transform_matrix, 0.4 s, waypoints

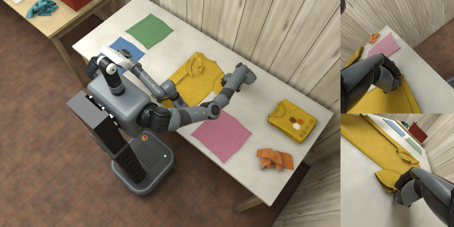R 656 -242 814, 0 1 -100, 0 100 1, 0, tips 18 44 118, 25 59 122, 6 63 122, -14 64 121. L 307 -147 814, 0 0 -100, -1 100 0, 0, tips 18 -43 119, 25 -58 122, 6 -61 122, -14 -63 121. Base. Camera -203 -606 2230, 30 32 -90, 67 -74 -4
right matrix: -1.000 0.003 0.003 0.656 0.003 1.000 0.012 -0.242 -0.003 0.012 -1.000 0.814; gripper: 0.000; thumb: 0.018 0.044 0.118; index: 0.025 0.059 0.122; middle: 0.006 0.063 0.122; ring: -0.014 0.064 0.121
left matrix: -1.000 -0.014 0.003 0.307 -0.014 1.000 0.001 -0.147 -0.003 0.001 -1.000 0.814; gripper: 0.000; thumb: 0.018 -0.043 0.119; index: 0.025 -0.058 0.122; middle: 0.006 -0.061 0.122; ring: -0.014 -0.063 0.121
base: 0.000 0.000 0.000

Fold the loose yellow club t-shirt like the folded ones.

right matrix: -1.000 0.003 0.003 0.655 0.003 1.000 0.012 -0.238 -0.002 0.012 -1.000 0.811; thumb: 0.021 0.063 0.109; index: 0.024 0.043 0.117; middle: 0.006 0.054 0.120; ring: -0.014 0.059 0.121
left matrix: -1.000 -0.014 0.002 0.306 -0.014 1.000 0.003 -0.140 -0.002 0.003 -1.000 0.811; thumb: 0.021 -0.063 0.108; index: 0.024 -0.043 0.116; middle: 0.006 -0.052 0.120; ring: -0.014 -0.058 0.121
